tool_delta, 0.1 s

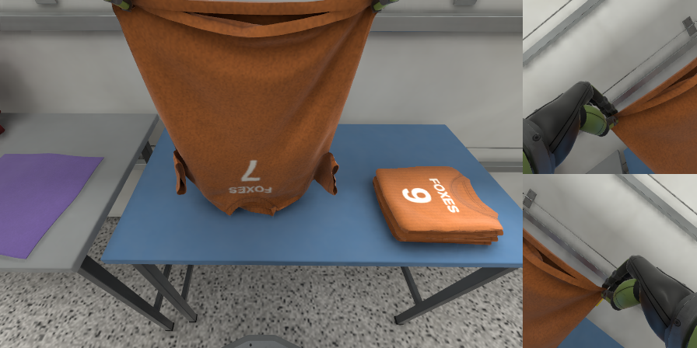R 141 55 354, -16 79 60, -19 -62 76, 0, tips 17 34 124, 21 49 125, 4 46 125, -13 47 122, -28 48 110. L -166 55 357, 17 79 59, -19 62 -76, 0, tips 16 -35 124, 22 -49 125, 6 -48 126, -12 -47 122, -27 -48 109. Base. Head 0 47. Camera 1270, 0 73 68, 100 0 0

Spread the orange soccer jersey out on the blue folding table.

R496498524500499501500t503535482i497478488m501491495r500501500 L496502524500499499500t504464482i497522489m499512493r500500500l500500500 B500500500 E499500
